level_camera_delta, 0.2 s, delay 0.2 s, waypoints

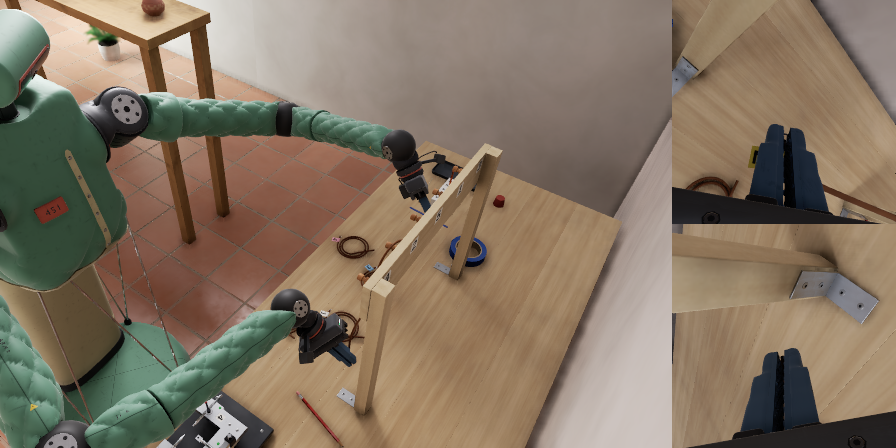R 85 1109 675, 68 72 -16, -74 65 -17, 3. L 301 958 1017, 48 72 -50, -17 -48 -86, 4. Camera 1214, 3 70 71, 100 -5 0

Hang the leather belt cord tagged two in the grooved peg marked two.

R516502506504493500497 L479576441489490512497
